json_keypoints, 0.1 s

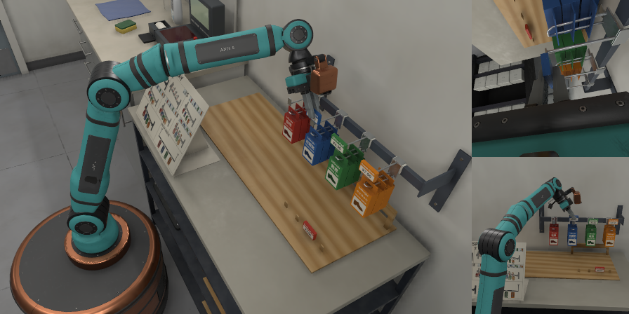R 606 -560 341, -14 -56 -82, 97 -26 1, 9. Base. Camera -208 -1056 1031, 51 51 -69, 72 -69 3
{"arm": {"points": [622.1, -492.2, 438.9, 591.7, -556.0, 340.8, 619.8, -563.4, 341.2]}, "base": [0.0, 0.0, 0.000]}

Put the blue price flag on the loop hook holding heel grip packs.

{"arm": {"points": [622.4, -492.1, 428.4, 596.4, -557.0, 330.3, 615.8, -562.1, 330.6]}, "base": [0.1, -0.1, 0.000]}
